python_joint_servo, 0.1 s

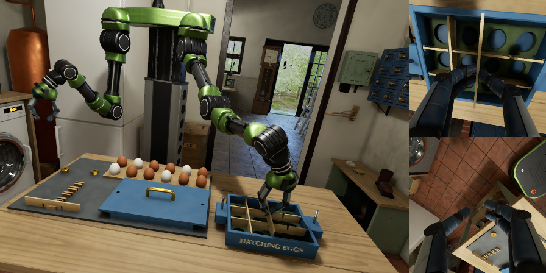R joints 5 1 137 -22 -93 -161, 467 -302 180, 11 -8 -99, -82 56 -14, 25, tips 0 -22 145, 12 20 146, -12 20 146. L joints 43 49 45 -31 -79 -120, 542 707 79, -3 -11 -99, -21 97 -11, 0, tips 0 8 145, 12 -8 146, -12 -8 146. Torso joints 599. Base. Camera 1198 645 501, -92 -25 -32, -30 95 12
right.servo_j([0.084, 0.011, 2.384, -0.375, -1.619, -2.802])
right.gripper.move(0.025)
right.move_thumb(0.000, -0.022, 0.145)
right.move_index(0.012, 0.020, 0.146)
right.move_middle(-0.012, 0.020, 0.146)
left.servo_j([0.743, 0.860, 0.777, -0.536, -1.374, -2.086])
left.gripper.move(0.000)
left.move_thumb(0.000, 0.008, 0.145)
left.move_index(0.012, -0.008, 0.146)
left.move_middle(-0.012, -0.008, 0.146)
torso.move(0.599)
base.move(0.000, 0.000, 0.000)

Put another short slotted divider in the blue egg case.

right.servo_j([0.083, 0.012, 2.383, -0.376, -1.620, -2.802])
right.move_index(0.012, 0.021, 0.146)
right.move_middle(-0.012, 0.021, 0.146)
left.servo_j([0.742, 0.861, 0.764, -0.537, -1.363, -2.079])
left.gripper.move(0.001)
left.move_thumb(0.000, -0.006, 0.138)
left.move_index(0.012, 0.004, 0.141)
left.move_middle(-0.012, 0.004, 0.141)
